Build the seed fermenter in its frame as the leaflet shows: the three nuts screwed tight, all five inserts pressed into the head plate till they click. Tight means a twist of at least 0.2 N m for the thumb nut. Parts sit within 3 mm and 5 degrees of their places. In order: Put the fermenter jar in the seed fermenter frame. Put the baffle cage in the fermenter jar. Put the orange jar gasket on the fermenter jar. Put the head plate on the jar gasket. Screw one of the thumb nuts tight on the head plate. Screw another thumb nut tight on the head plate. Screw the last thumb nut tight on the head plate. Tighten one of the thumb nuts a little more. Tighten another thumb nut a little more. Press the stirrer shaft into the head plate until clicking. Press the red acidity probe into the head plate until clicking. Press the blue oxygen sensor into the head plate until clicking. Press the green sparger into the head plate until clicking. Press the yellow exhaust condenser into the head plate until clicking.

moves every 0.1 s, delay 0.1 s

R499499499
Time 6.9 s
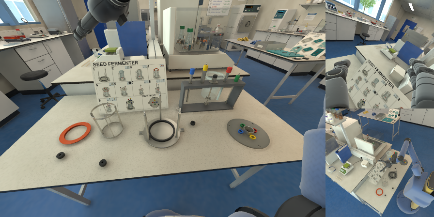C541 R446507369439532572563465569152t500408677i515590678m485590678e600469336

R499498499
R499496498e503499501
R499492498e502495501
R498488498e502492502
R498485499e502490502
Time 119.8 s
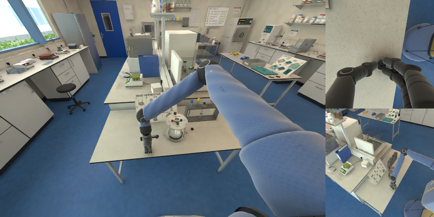C541 R471709364500600499510499401010t500484675i515517677m485517677e555556377

R500476499e504482499
R503462501500494500500e509469499
R508456504500484500500t500517493m500487495e513462497
R514458509500473500500e517459496
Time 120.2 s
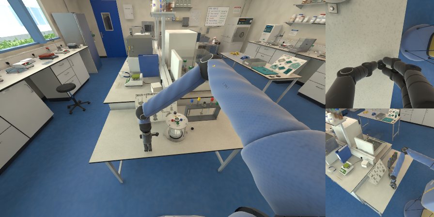C541 R472698364500600500516500401011t500484675i515517677m485517677e558544376

R519468510500465500500e516464494
R522470514500460500500t500516493i500485494m500488495e518463493
R523474515500458499500i500486494e517465492
R523474514500457499500i500486495m500489496e516466491
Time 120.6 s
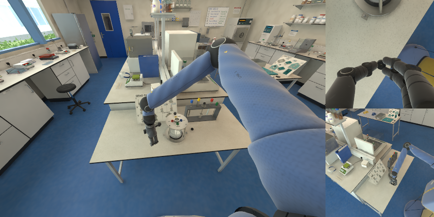C541 R480684370499600500563501422011t500483675i515517677m485517677e565528374

R522474513500458499500t500515494e515467490
R522474514500458499500e516469490
R522474514500457500500e517468488
R523474514499458500500
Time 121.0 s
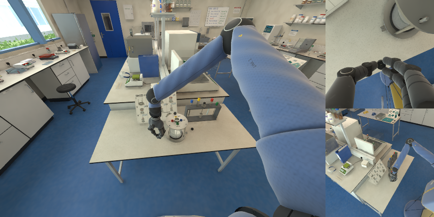C541 R490674376500600500596500474011t500483675i515517677m485517677e572514369

R523473514499458500500t500514494i500487495
R523473514500458499500m500490497
R523474514500457499500e512470486
R522474514500457500500e510470485
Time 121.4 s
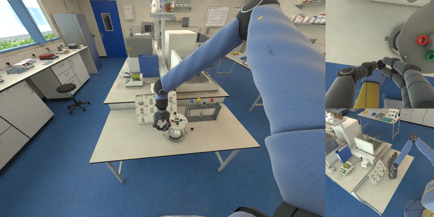C541 R500663382500600500594500534011t500483675i515517677m485517677e578500363

R522474514500458500500
R522479513500459499500e518487489
R521488512500462499500t500513495i500488496m500491497e530509497
R516503509500471500500t500512495e533528506
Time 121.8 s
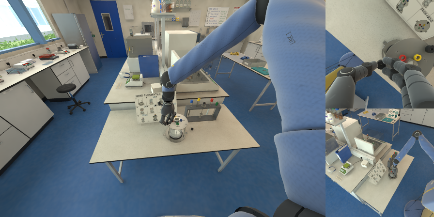C541 R509654388500600500558500582011t500483675i515517677m485517677e586494358

R508516504500484500500i500489496e524537512
R501518500m500492497e512531511
R498509499500499499500e505517506
hold
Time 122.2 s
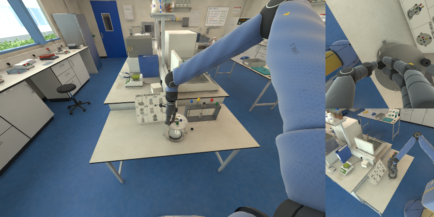C541 R512660390499600499540501592011t500483675i515517678m485517677e592505361

Rt500511496
R499499498
R499501498
R499502497i500490496m500493497e506511503
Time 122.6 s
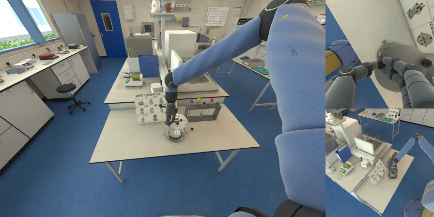C541 R512660390500600500540501592011t500483676i515517678m485517677e593506362

R499503497e510516504
R499503498e510517504
R498503498e507513503
R499505498
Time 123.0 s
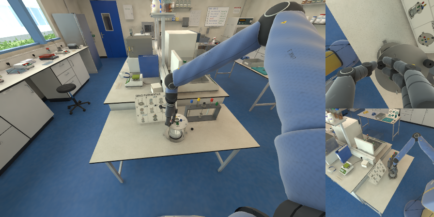C541 R512662390500600499540501592011t500483676i515516677m485517677e596511363

R499505498
R499504498
R500503498
hold
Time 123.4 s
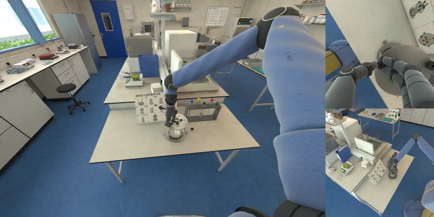C541 R512663390500600500540500592011t500483676i515517677m485517677e596512363

Rt500512495i500489496m500492498
hold
hold
R499501498500520500500e514526504
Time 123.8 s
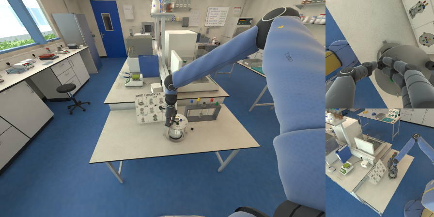C541 R512663390500600500540500592011t500483676i515517677m485517677e596512363

R498501498500540500500
R498501499500549500500
R497501499500551500500
R497501499500552500500
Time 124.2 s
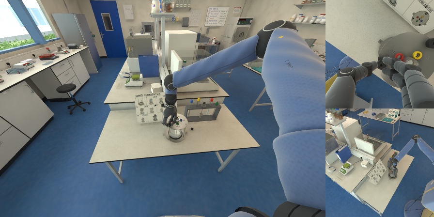C541 R511663390500600500586500551011t500483676i515517677m485517677e601522365

R498501499500552500500t500510496e506517502
R498501499499552500500
R498501500499552500500
R498501500500551500500e505516502
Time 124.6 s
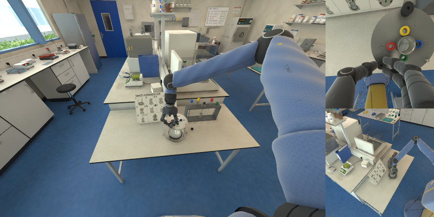C541 R511663391500600499598500478011t500483676i515517677m485517678e604528365

R499501499500551500500
R498501499500551500500
R499501499500550500500e503512501
R499501499500548500500e501503500
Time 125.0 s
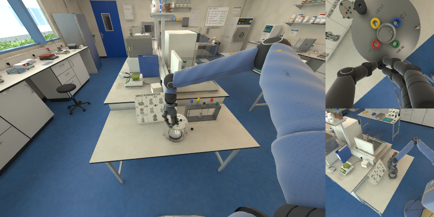C541 R511664392500600500559500419011t500483676i515517677m485517677e606533365

R499501499500547500500
R499501499500549500500
R499501499500551500500e507513500
R499501499500552500500
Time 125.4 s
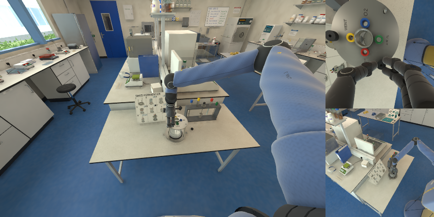C541 R512663392499600500493500400011t500483676i515517677m485517677e608536365

R499501498500552500500
R499501498500551500500e505515500
R499501498500550500500
R499501498500550500500t500512495m500493497
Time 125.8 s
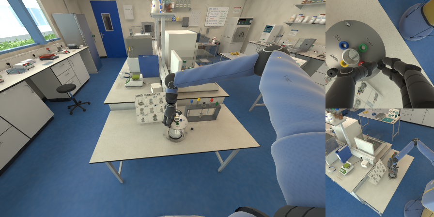C541 R513664392499600500428499431011t500482676i515516677m485516677e610541365

R499501498500550500500e503513500
R499501498500549500500
R499501497500549500500
R499500497500550500500t500514494i500488496m500492497e505512499
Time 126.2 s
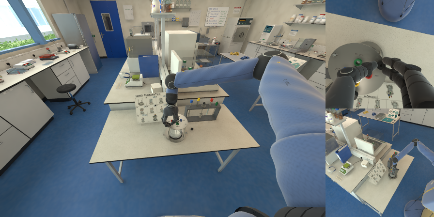C541 R513664391499600500400499494011t500483676i515516677m485517677e612546365

R498501497500550500500
R498501497500549500500i500488495m500491497e501510500
R498500497500550500500t500514494
R498500497499550500500
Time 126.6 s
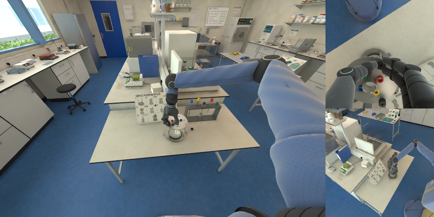C541 R513664391499600500421499561011t500483675i515516677m485517677e613549365

R497500497499550500500e501511500
R497501497500549499500
R497500497500543499500
R498500497500526500500t500515494
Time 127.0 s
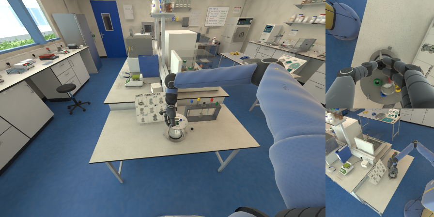C541 R513663390500600500477500597011t500483675i515516677m485517677e613552365

Ri500487495m500490496
R499500498500502500500
hold
hold
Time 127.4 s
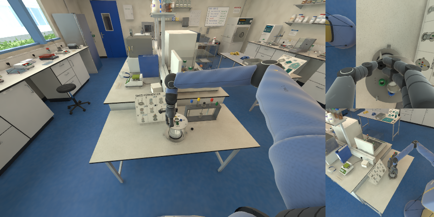C541 R513663390500600500485500599011t500483675i515517677m485517677e613553365

R498501499500497500500t500509496i500491497m500493498e500494500
R498501500500493500500t500502499i500498499m500498499e496490501
R498500500500489500500t500499500i500501500m500501500
R498500500500484500500t500498500i500503500m500503500
